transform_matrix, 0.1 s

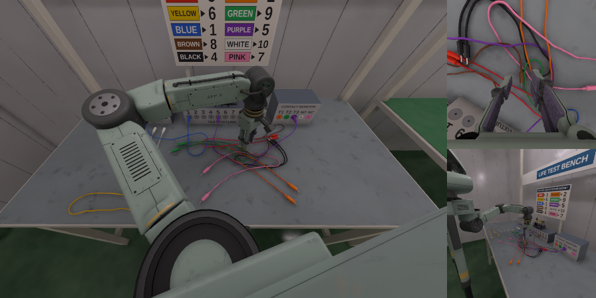R 573 -239 69, -1 -1 -100, -42 91 0, 36. Base. Head -18 52. Camera 227 -23 525, 59 -19 -79, -31 -95 0
matrix: -0.907 -0.421 -0.006 0.573 -0.421 0.907 -0.006 -0.239 0.008 -0.003 -1.000 0.069; gripper: 0.036
base: 0.000 0.000 0.000
head: -0.315 0.906

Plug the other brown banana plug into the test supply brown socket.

matrix: -0.893 -0.447 -0.051 0.573 -0.446 0.895 -0.022 -0.241 0.055 0.003 -0.998 0.055; gripper: 0.018
